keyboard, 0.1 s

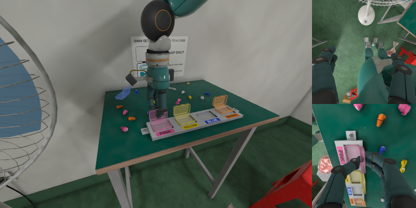R 5 208 295, 1 100 0, -35 1 94, 0, tips 0 -8 145, 12 8 146, -12 8 147. L -227 -70 -103, 0 100 0, 70 0 71, 126, tips 0 75 145, 12 -74 147, -12 -74 147. Base. Head -45 31. Camera 248, 0 51 86, 100 0 0

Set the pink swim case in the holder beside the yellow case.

R> z5 thumb 0 -2 0 index 0 1 0 middle 0 1 0
